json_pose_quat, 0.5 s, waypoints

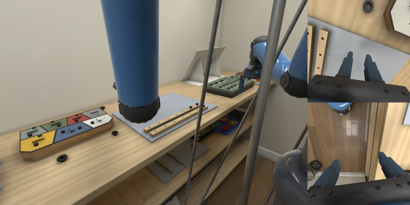R 456 -353 88, 0 0 -100, 74 67 0, 94. L 467 231 78, -1 1 -100, 77 64 0, 30. Base. Camera -189 230 364, 92 -13 -38, -16 -98 -6
{"right": {"position": [0.456, -0.353, 0.088], "rotation": [0.001, -0.406, -0.914, -0.001], "gripper": 0.094}, "left": {"position": [0.467, 0.231, 0.078], "rotation": [0.004, -0.426, -0.905, -0.003], "gripper": 0.030}, "base": [0.000, 0.000, 0.000]}

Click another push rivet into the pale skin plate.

{"left": {"position": [0.494, 0.044, 0.078], "rotation": [0.002, -0.426, -0.905, 0.001]}}
